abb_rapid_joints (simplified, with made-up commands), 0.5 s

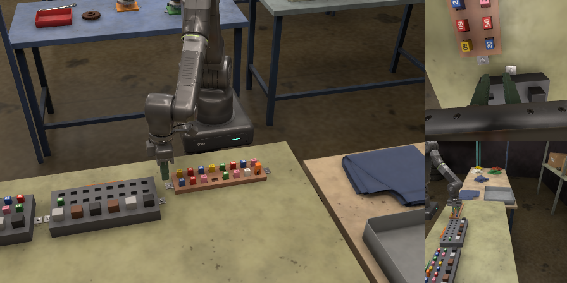R joints 24 33 97 -1 49 -113, 434 -236 81, 0 -1 -100, 100 -1 0, 21. Torso joints 510. Base. Camera 1478 -339 971, -78 18 -60, 23 97 0
MoveAbsJ [23.5,33.3,97.4,-0.6,48.9,-112.5], v10, fine, tool0;
g_MoveTo 20.8;
Set_torso [509.6];
Set_base [0.0,0.0,0.0];

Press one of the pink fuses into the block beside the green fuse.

MoveAbsJ [9.8,30.3,106.1,0.0,43.8,-99.2], v300, fine, tool0;
